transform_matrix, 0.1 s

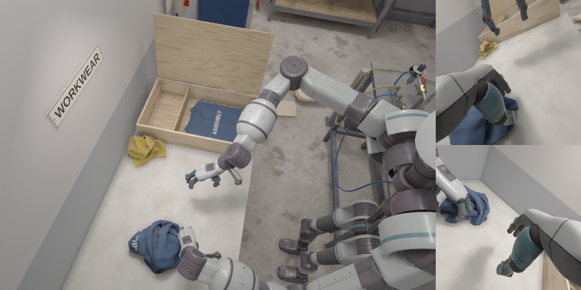R 716 -10 1019, 7 2 -100, 96 26 8, 89, tips 21 3 154, 30 113 155, 6 113 155. L 722 236 913, 0 1 -100, -53 85 1, 52, tips 22 -20 153, 29 -93 155, 6 -93 154. Base. Camera 626 497 2146, 5 -54 -84, -98 -19 6
right matrix: -0.256 0.964 0.074 0.716 0.967 0.255 0.022 -0.010 0.003 0.077 -0.997 1.019; gripper: 0.089; thumb: 0.021 0.003 0.154; index: 0.030 0.113 0.155; middle: 0.006 0.113 0.155
left matrix: -0.850 -0.527 -0.003 0.722 -0.527 0.850 0.009 0.236 -0.002 0.010 -1.000 0.913; gripper: 0.052; thumb: 0.022 -0.020 0.153; index: 0.029 -0.093 0.155; middle: 0.006 -0.093 0.154
base: 0.000 0.000 0.000

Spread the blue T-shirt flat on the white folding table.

right gripper: 0.090
left matrix: -0.850 -0.526 -0.003 0.722 -0.526 0.850 0.009 0.235 -0.002 0.009 -1.000 0.913; gripper: 0.048; thumb: 0.022 -0.022 0.153; index: 0.029 -0.090 0.155
